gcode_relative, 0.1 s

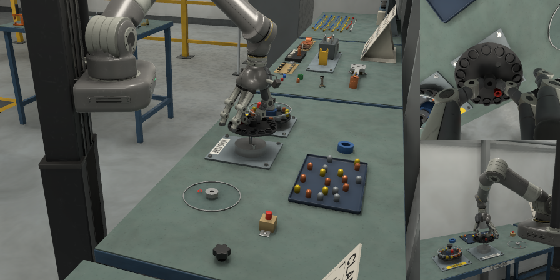R 473 75 124, -5 -3 -100, -83 -56 6, 20, tips 0 -23 175, 30 99 175, 0 20 177, -30 95 176. Base. Camera 316 -1314 666, 1 91 -41, 100 -2 0

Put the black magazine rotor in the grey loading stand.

G91 G1 X-1.9 Y1.1 Z-1.9 A0.0 B0.0 C0.5 S5.5
